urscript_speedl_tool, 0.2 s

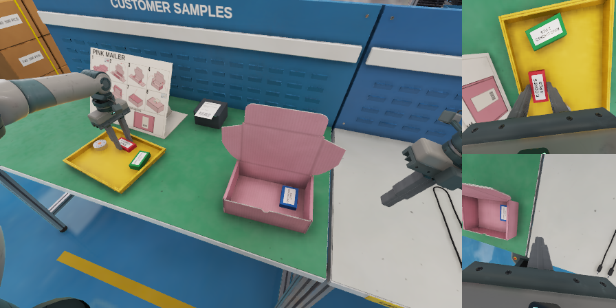R 378 450 291, -25 97 7, 92 26 -28, 0. L -429 590 648, 0 100 0, -50 0 -86, 41. Base. Head 14 45. Camera 612, 0 71 70, 100 0 0

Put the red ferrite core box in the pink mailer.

speedl(in_tool([0.000, 0.000, 0.000, 0.00, 0.00, 0.00]), a=5) # right
rq_move(255) # right
speedl(in_tool([0.001, -0.001, -0.039, 0.00, 0.00, 0.00]), a=5) # left
rq_move(176) # left
set_base([0.000, 0.000, 0.00])
set_head([0.00, 0.00])
